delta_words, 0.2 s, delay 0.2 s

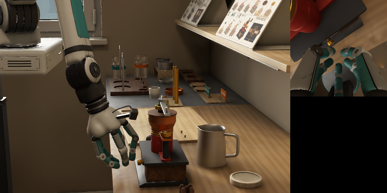R -65 443 1188, 37 93 3, -92 37 -9, 29, tips 0 -25 148, 20 -7 146, 12 17 146, -12 17 147, -20 -6 146. Base. Camera 488, 0 22 97, 100 1 0

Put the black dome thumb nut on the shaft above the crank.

R right 3 up 33 away 47 tipnear 4 ccw 10 tipleft 2 open 2t500501499i502500500m501502500r499502500l498499500 B500500500
